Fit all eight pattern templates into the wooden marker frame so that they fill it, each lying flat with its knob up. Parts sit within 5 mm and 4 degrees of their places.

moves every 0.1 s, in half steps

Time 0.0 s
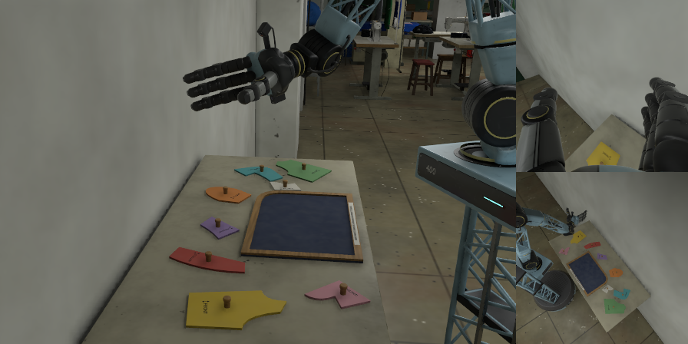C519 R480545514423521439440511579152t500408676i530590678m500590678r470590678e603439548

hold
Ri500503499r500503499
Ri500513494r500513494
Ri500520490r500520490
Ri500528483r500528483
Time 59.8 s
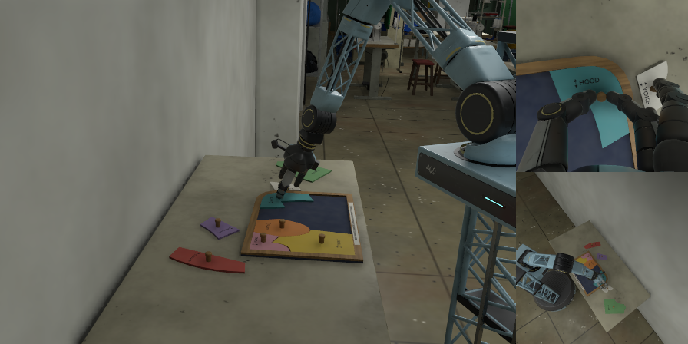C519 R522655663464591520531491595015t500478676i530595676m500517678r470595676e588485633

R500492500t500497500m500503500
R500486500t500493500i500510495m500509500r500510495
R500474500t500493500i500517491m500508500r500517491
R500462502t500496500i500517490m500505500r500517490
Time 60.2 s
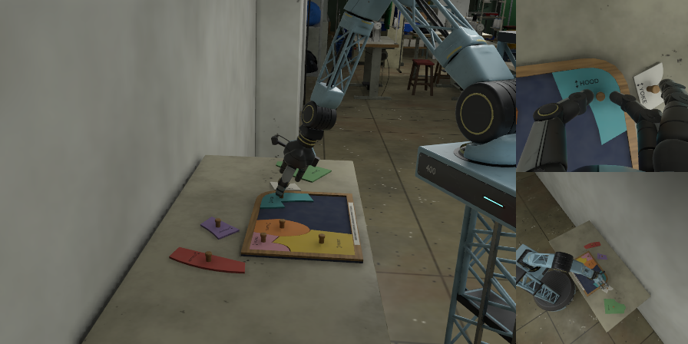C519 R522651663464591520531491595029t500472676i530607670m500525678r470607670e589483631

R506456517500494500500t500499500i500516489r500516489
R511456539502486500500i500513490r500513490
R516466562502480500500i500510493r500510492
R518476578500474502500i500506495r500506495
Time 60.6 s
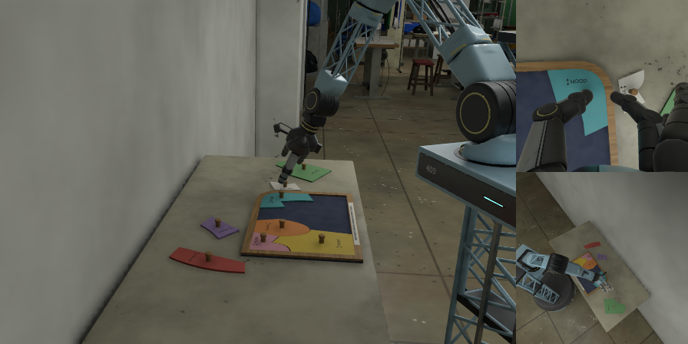C519 R524643672462591518521490597029t500472676i530623659m500525678r470622659e597478631

R521490588500470502500i500503497
R524502596500468502500r500502499
R520510580500474502500i500503497
R516512560501480504500i500503497
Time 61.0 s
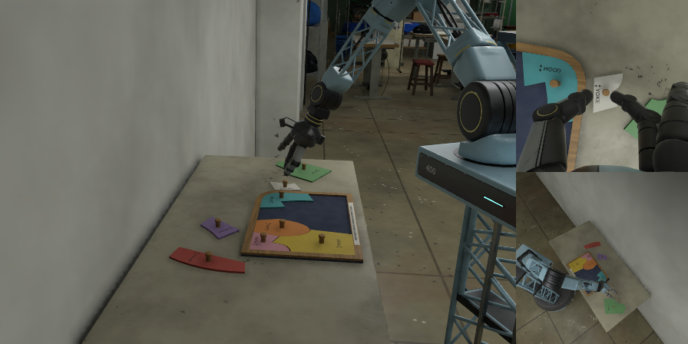C519 R528643690459591509501490600029t500472676i530620661m500525678r470625657e613487643

R508510531i500503497
R504510512500496502500
R498506500i500506495
R500504498
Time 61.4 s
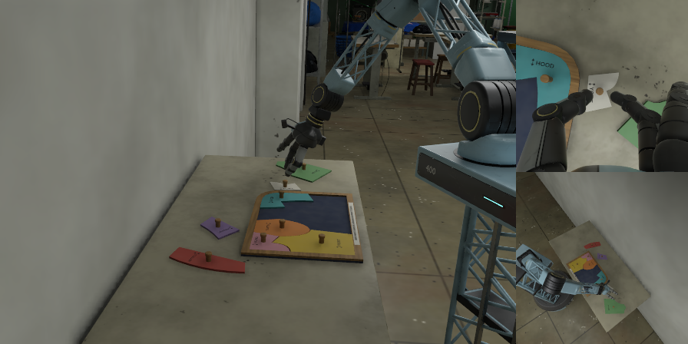C519 R529645693458590508497490599029t500472676i530619662m500525678r470625657e618492647

Ri500505496
R500502498i500503497
hold
hold
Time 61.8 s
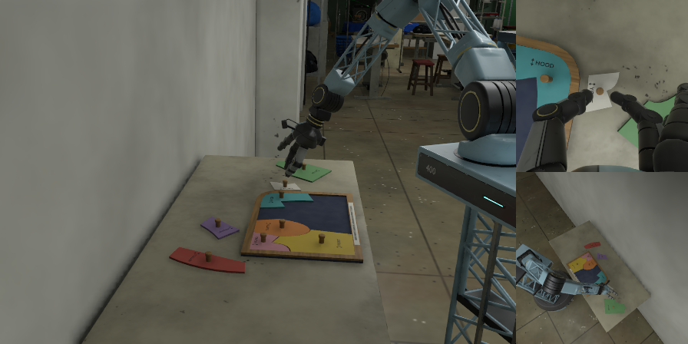C519 R529646692458590508497490599029t500472676i530624658m500525678r470625657e618492647

R498510498
R498522496
R496534497502500500500
R494536499
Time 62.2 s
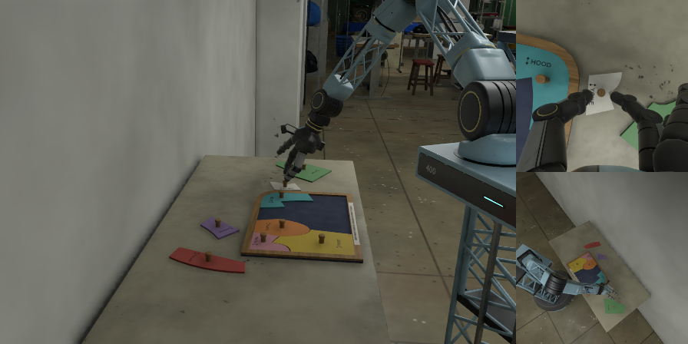C519 R528651692458590508497489599029t500472676i530625657m500525678r470625657e617495649

R494534501
R496528502
R498520502
R498512502
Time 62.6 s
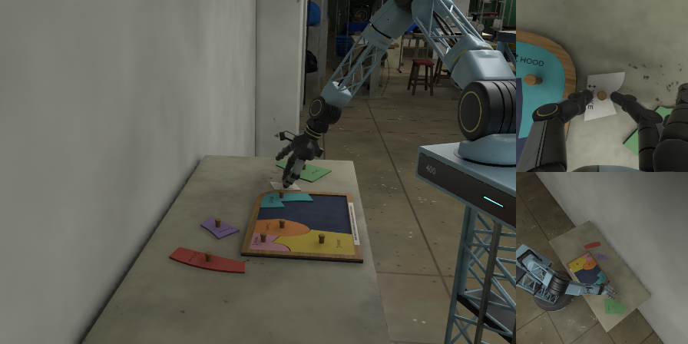C519 R527656692458590509497489599029t500472676i530625657m500525678r470624657e614499651

hold
R500502500
R500500498t500502500m500498500
Rt500505500m500495500
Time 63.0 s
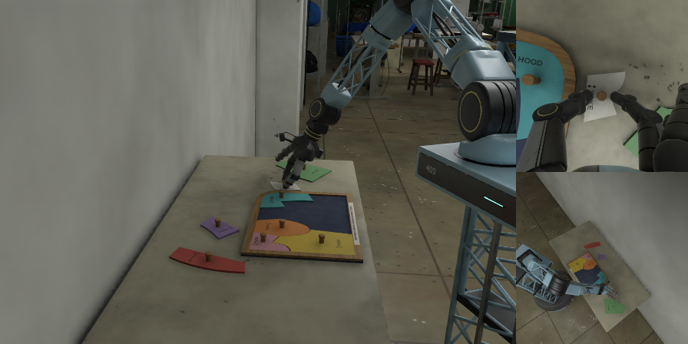C519 R527657692458590509497489599028t500473676i530625657m500524678r470624657e614500651

Rm500495500
Rt500505500m500495500
Rt500505500m500495500
Rt500505500m500495500
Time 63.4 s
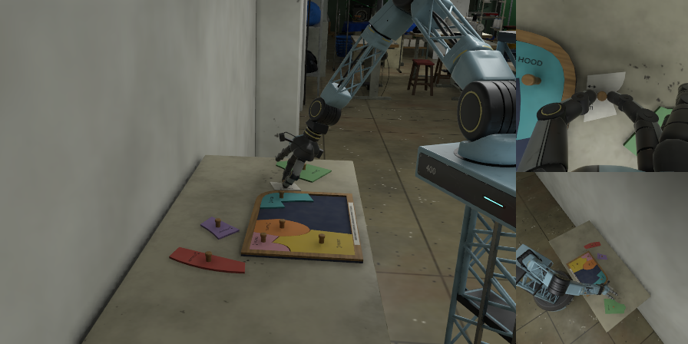C519 R527657692458590509497489599016t500479676i530625657m500518678r470624657e614500651

Rt500505500m500495500
Rt500502499m500496498
Rt500507497i500495504m500488495r500497502
Rt500512495i500493506m500481491r500493506
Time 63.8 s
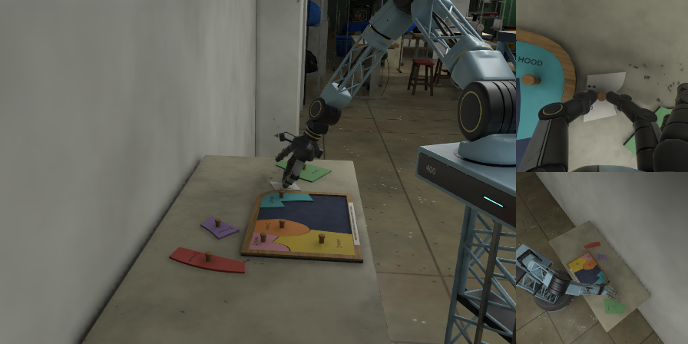C519 R527657692458590509497489599013t500480676i530622659m500516678r470622659e614500651

Rt500514494i500493506m500479490r500493506
Ri500492506m500479491r500492506
Ri500492506r500492506
Ri500492506r500492506
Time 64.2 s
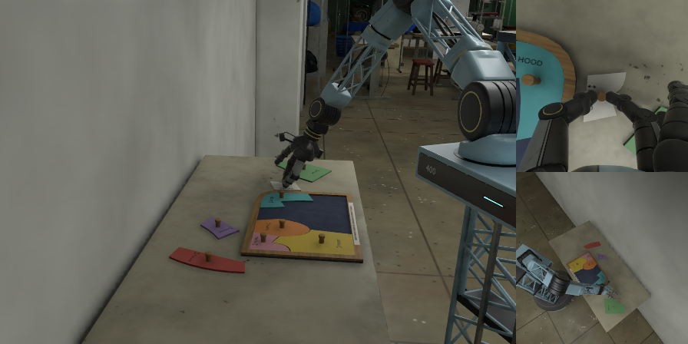C519 R527657692458590509497489599011t500481675i530613666m500516677r470613667e614500651

Ri500492505r500492505
R500498500i500492505r500492505
R500490500i500492505r500495503
R500480498i500492505r500494503
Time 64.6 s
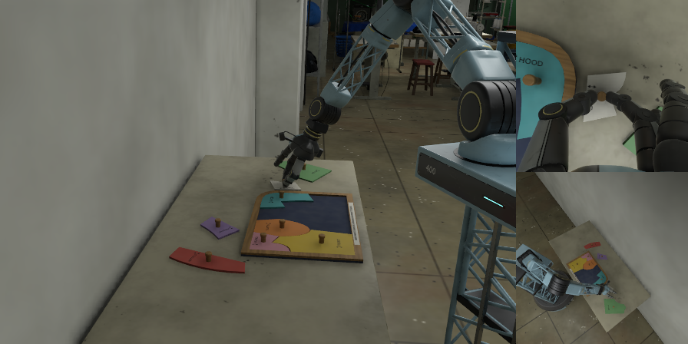C519 R527655693458590509497489599011t500481675i530603672m500516677r470605672e614500651

R499468492500506498500
R496458486500510498500
R493452477500518500500i500499500r500496502
R494456467500524500500r500496502
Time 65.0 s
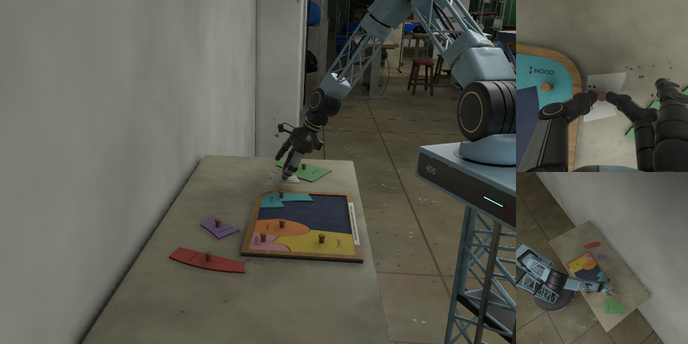C519 R526647689459590513507489599011t500481675i530598675m500516677r470599675e611491645

R488464457500530500500
R486476451500534498500i500498501r500497501
R485488449500538498500
R485496449500538498500
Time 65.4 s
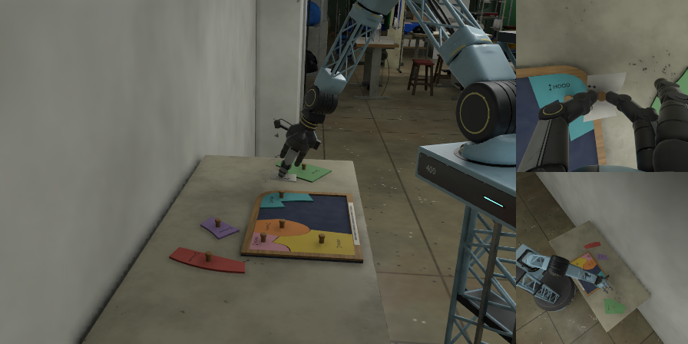C519 R524642679463590522532490594011t500481675i530597676m500516677r470595676e598480633

R487500449500538498500
R487500449502538498500
R487502449502538498500e410482425
R485502449502538498500e416486424
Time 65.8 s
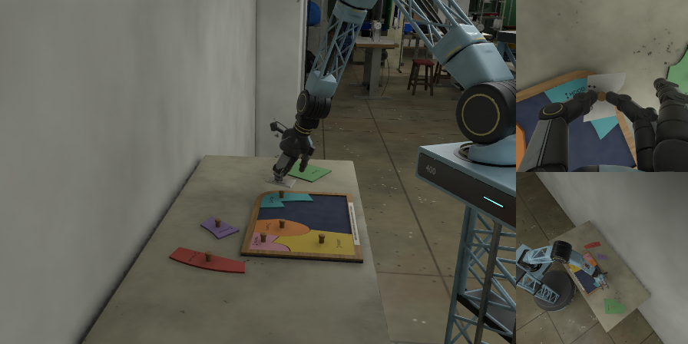C519 R521642670469590531553490584011t500481675i530597676m500515677r470595676e581475619

R488502451499538496500e417490422
R486502451499536496500
R486500455502534498500
R488500457502532498500e425500415
